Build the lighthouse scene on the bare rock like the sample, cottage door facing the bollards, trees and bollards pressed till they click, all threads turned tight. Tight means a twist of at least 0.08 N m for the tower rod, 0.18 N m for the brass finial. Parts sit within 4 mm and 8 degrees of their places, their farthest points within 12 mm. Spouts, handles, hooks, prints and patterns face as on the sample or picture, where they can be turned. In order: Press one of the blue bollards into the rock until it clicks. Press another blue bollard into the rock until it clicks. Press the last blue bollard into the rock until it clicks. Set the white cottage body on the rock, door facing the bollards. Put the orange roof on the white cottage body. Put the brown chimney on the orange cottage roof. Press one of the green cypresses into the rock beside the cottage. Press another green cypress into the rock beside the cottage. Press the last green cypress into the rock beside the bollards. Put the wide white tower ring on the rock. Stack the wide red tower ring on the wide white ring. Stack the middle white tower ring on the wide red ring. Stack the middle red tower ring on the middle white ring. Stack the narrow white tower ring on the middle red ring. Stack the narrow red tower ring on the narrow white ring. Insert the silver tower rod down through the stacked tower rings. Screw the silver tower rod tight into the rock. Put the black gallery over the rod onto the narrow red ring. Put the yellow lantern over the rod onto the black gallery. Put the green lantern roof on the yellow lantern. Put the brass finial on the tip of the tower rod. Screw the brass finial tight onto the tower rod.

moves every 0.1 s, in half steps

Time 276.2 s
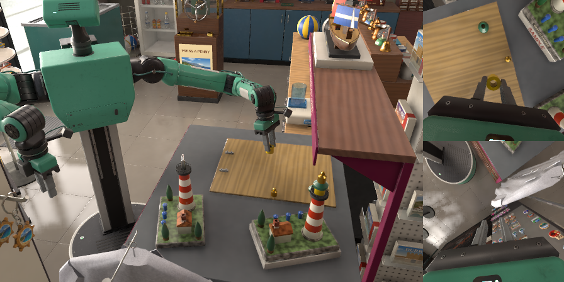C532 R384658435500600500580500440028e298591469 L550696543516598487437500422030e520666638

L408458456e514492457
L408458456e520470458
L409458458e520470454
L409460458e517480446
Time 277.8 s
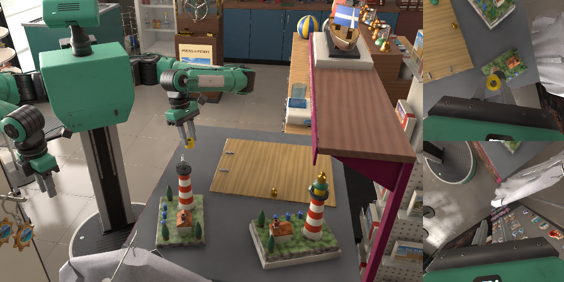C532 R384658434500600500580500440028e298591469 L475663505517598487437500422030e525635580

Re506500499 L470514487e492476479
L486526496e499480498
L497520502
L499504503
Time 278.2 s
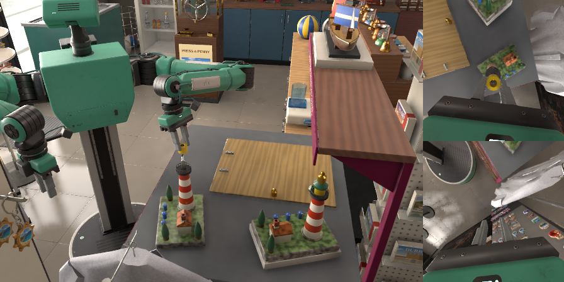C532 R384658435500600500580500440028e298590469 L471667503516598487437500422030e524631578

L499500503
L498498501500498500500
L498498501
hold
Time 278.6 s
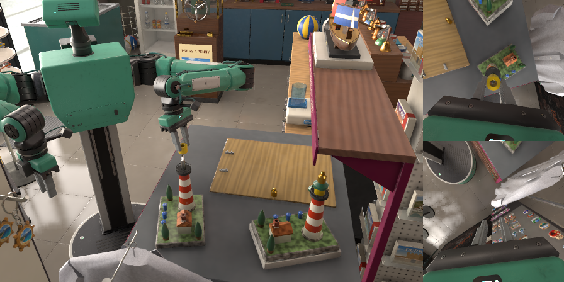C532 R384658435500600500580500440028e298590469 L471667503516598487437500422030e524631577

hold
hold
L499498503
L502500503
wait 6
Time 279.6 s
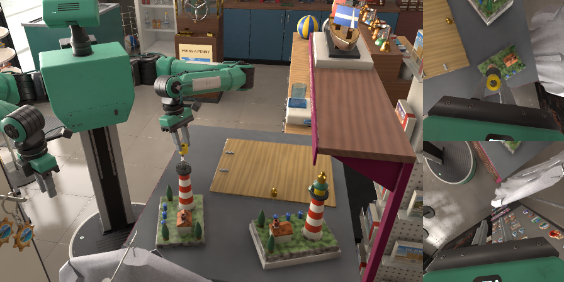C532 R384658435500600500580500440028e298590469 L471667503516598487437500422030e524631578

L494510501
L490522499
L493534500
L496540500
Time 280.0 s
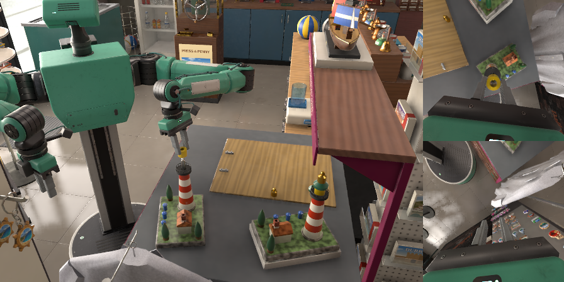C532 R384658435500600500580500440028e298590469 L470672502516598487438500422030e524634577

L498542501
L499542503
L497538502
L498532501
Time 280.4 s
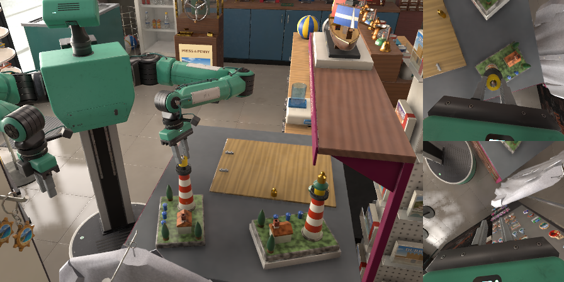C532 R384658435500600500580500440028e298590469 L470681503516598487438500422030e524638578

L498524501
L498520501
hold
L498502501
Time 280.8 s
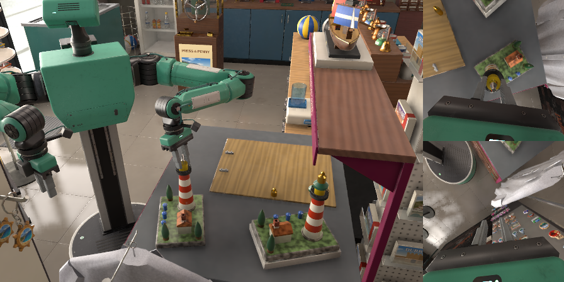C532 R384658435500600500580500440028e298590469 L470685503516598487438500422030e524640578

hold
hold
L498500501499500498510
hold
hold
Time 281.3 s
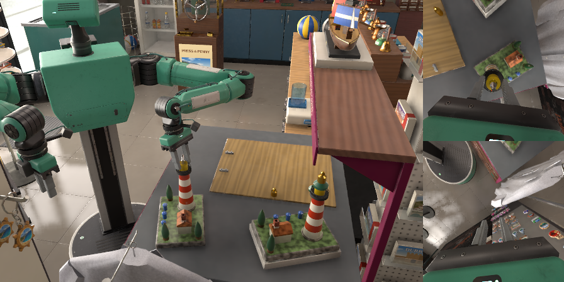C532 R384658435500600500580500440028e298590469 L470686503517598487437500422040e524640578

hold
L499486503
L499466503e501480497
L499444503e499468494
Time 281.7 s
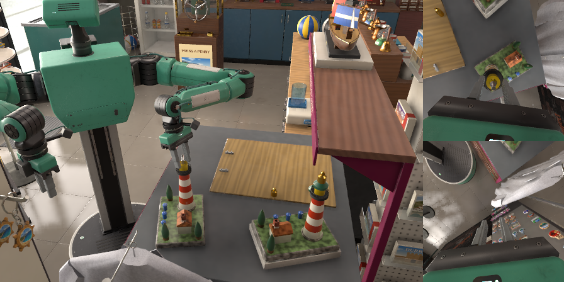C532 R384658435500600500580500440028e298591469 L470683502517598486437500422040e524638578

L499426503
L512432505501500502500
L537458511
L560490516501500502520
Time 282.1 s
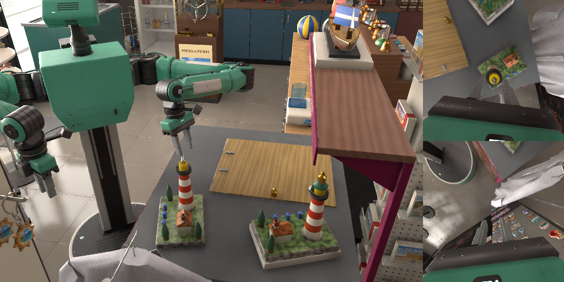C532 R384658434500600500580500440028e298590469 L473670503516598487437500422040e525633580

L581520520
L591536521501500502500
L594540522502500503500
L594538522
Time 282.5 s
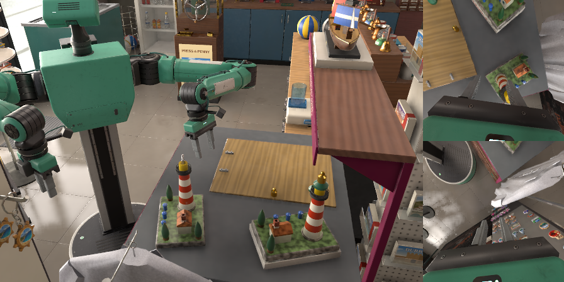C532 R384658435500600500580500440028e298590469 L492676507514598488437499422060e528636596

L594540522503500501500
L593540520503500501500e504504551
L593538520501500502500
L593536520501500502500
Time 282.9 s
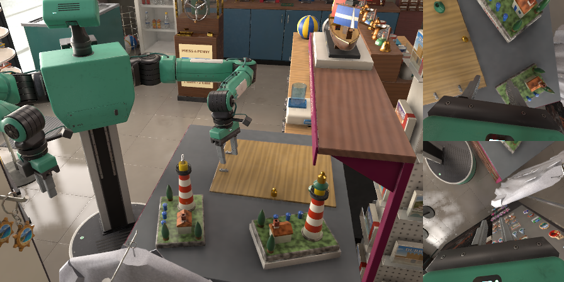C532 R384658435500600500580500440028e298591469 L513686512513599490437500422060e529638608

L591538521501500502500
L593540520501500502500
L594538522501500502500
L593538520503500501500
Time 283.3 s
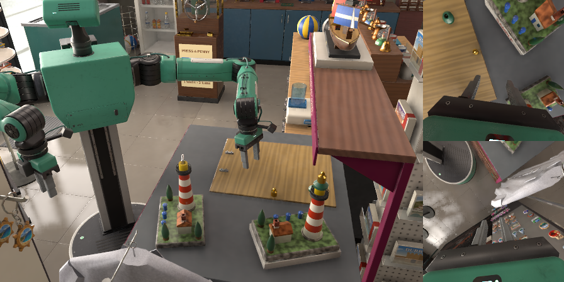C532 R384658435500600500580500440028e298591469 L534695516510599491437499422060e529640615

L593538520503500501500
L591538521501500502500e500504500
L591538521501500502500e500500493
L592536519501500502500e500508484
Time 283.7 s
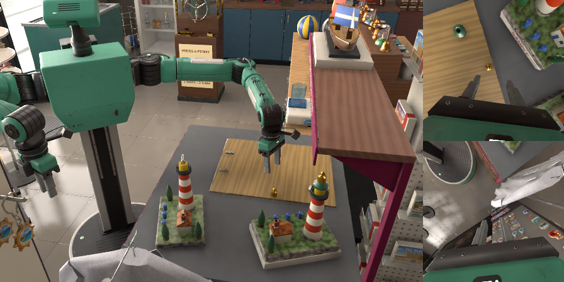C532 R385658435500600500580500440028e298591469 L555704521508599492437499422060e529641616

L592536519e500516477
L591538521503500501500e502516467
L593538520503500501500e499518462
L592536519501500502500e498518453
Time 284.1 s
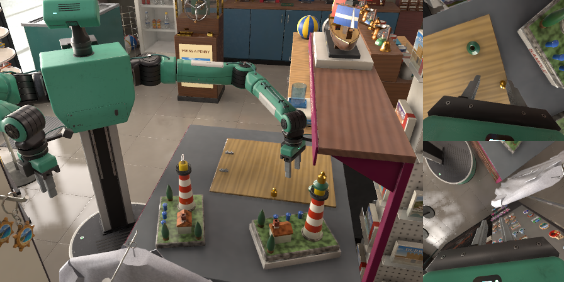C532 R384658435500600500580500440028e298591469 L575713525507600494437500422060e529644611

L593538520501500502500
L584538518
L571540515502500499500
L547542510
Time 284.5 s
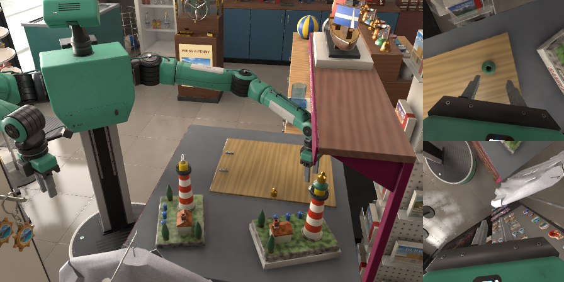C532 R385658435500600500580500440028e298591469 L594722529505600495437499422060e528649599

L523540503
L505530501500498500500
L498512501
hold
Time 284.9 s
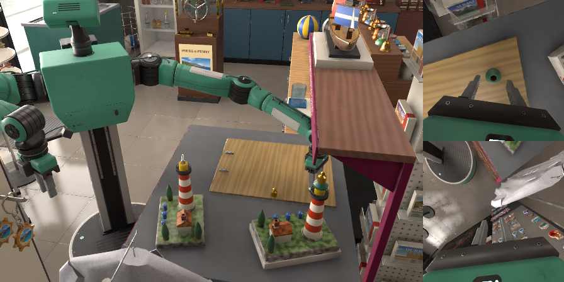C532 R385658435500600500580500440028e298590469 L597729530505600495438499422060e526652593

L496496500
hold
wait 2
L496496500
L495494499
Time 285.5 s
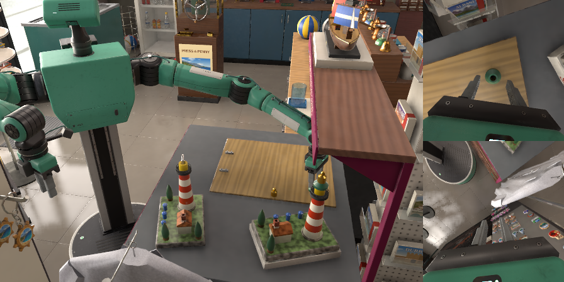C532 R384658435500600500580500440028e298590469 L597729529505600495438500422060e526652593

hold
L496496500
hold
hold
L498514504
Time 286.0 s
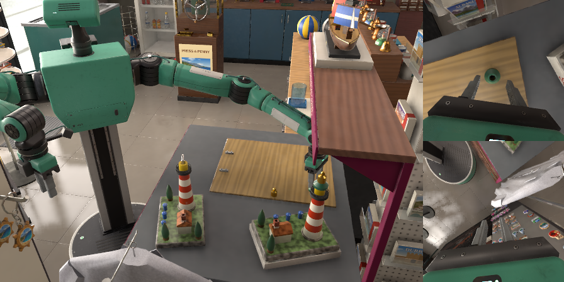C532 R384658435500600500580500440028e298590469 L597729529505600495438500422060e526652593

L498532504
L498540504
L498534501
L497520502
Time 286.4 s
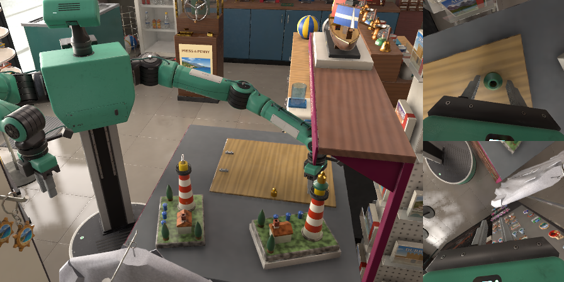C532 R385658435500600500580500440028e298590469 L597737529505600495438500422060e525656590

L497504502
hold
L497496502500502500476
L497496502
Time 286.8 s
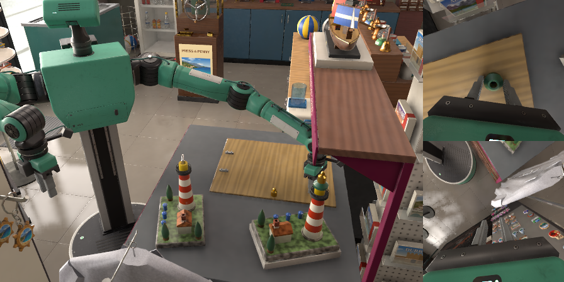C532 R384658435500600500580500440028e298590469 L597738530505600495437500422044e524657590

hold
hold
L496492500
L494474501
L489454502499500498490
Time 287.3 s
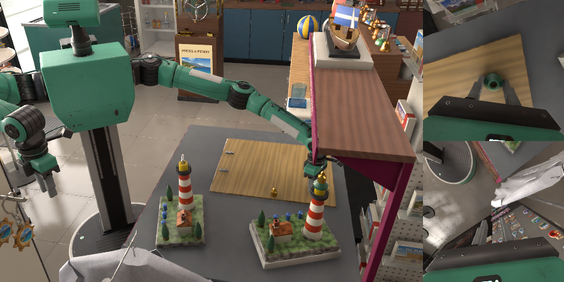C532 R385658435500600500580500440028e298591469 L597736529505600496437500422044e525656591

L468438497e514464545
L439432491
L416436486
L405444483501500502500
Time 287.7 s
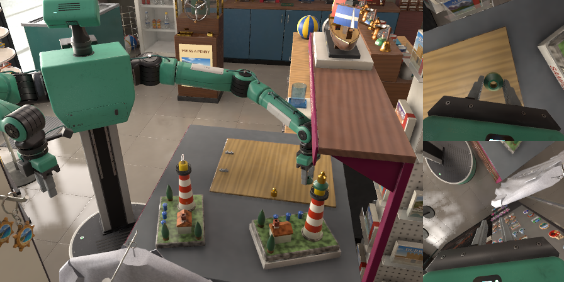C532 R384658435500600500580500440028e298590469 L586723527506600495437500422044e528648604

L401448481
L400448479
L398448480e502480520
L399450482
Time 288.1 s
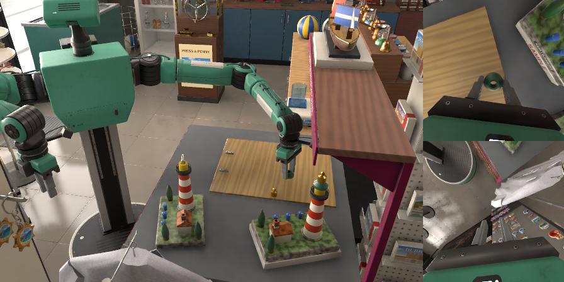C532 R384658435500600500580500440028e298591469 L566712523506600495437500422044e529644613

L399450482
L400450479
L400448479
L400448479
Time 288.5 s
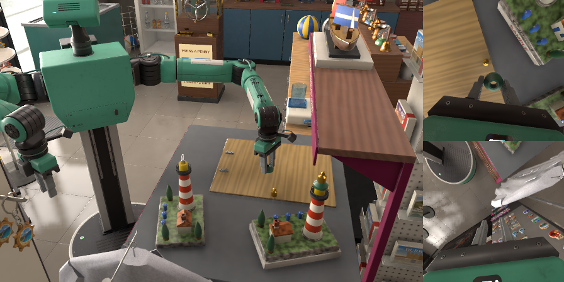C532 R384658435500600500580500440028e298590469 L545702519506600495437500422044e529641615

L398448480e501490478
L398448480e502486471
L400450479
L401450481
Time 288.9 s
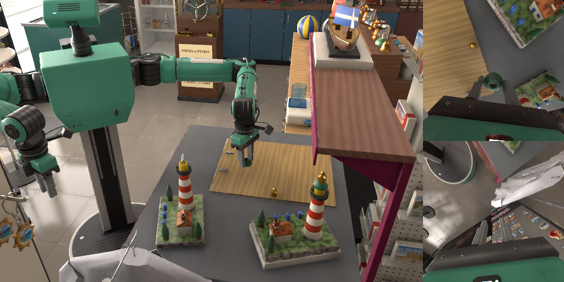C532 R384658435500600500580500440028e298591469 L524691514506600495437500422044e529639611

L401450481
L401450481
L401450481
L401450481
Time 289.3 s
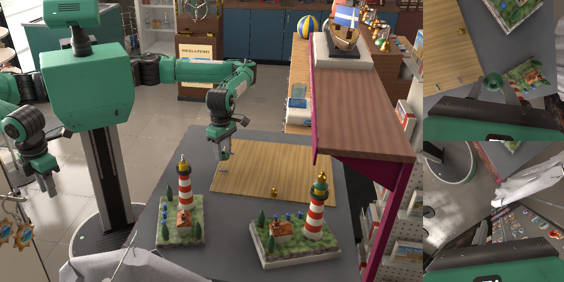C532 R384658435500600500580500440028e298591469 L503681510505600495437500422044e529637601

L401450481e493482435
L404450482e490478430
L405450483500500500500e485480426
Re505510497 L409454483e483482427
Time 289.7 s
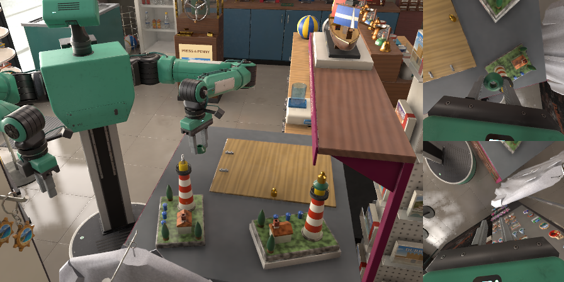C532 R384658435500600500580500440028e298590469 L482670506506600496437500422044e527633587

L424468484e483482438
L444488491e484492452
L467508496
L486526499
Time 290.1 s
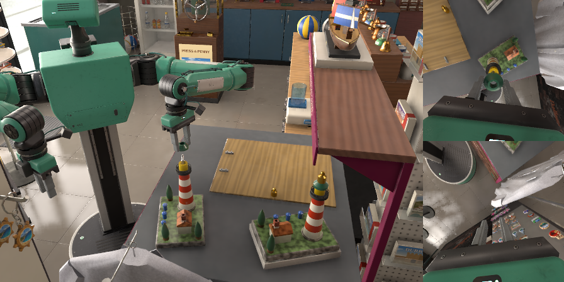C532 R384658434500600500580500440028e298591469 L470667503506600496437500422044e524631577

L497522502
hold
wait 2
L498498501
hold
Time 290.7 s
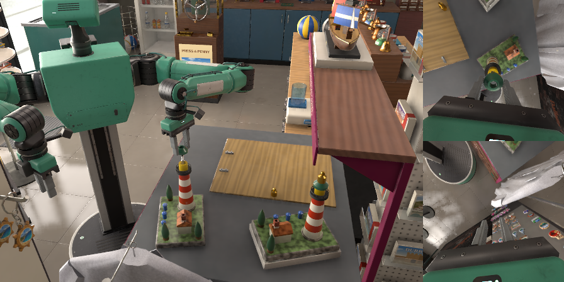C532 R384658435500600500580500440028e298591469 L469670503505600495437500422044e524633577

L501500502
hold
L499500503
hold
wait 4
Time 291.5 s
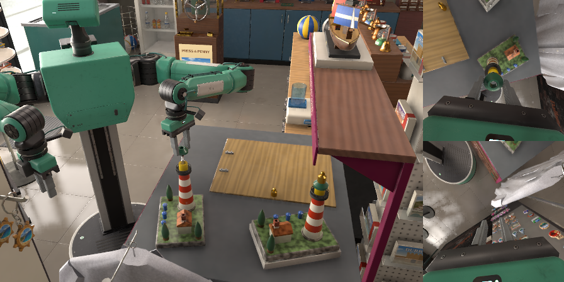C532 R384658435500600500580500440028e298591469 L470671503505600495437500422044e524633577

L499510503
L499522503
L498530501
L498534501
